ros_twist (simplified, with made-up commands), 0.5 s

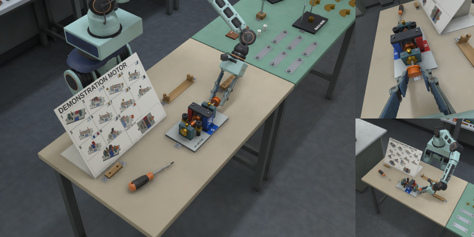R 561 107 57, 0 -67 -74, -100 0 0, 38. Base. Camera 1270 -1074 1301, -44 56 -71, 79 62 0

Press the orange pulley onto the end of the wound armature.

twist: {linear: {x: 0.000, y: -0.022, z: -0.001}, angular: {x: 0.00, y: 0.00, z: 0.00}}
gripper: {position: 0.028}
cmd_vel: {linear: {x: 0.000, y: 0.000}, angular: {z: 0.000}}
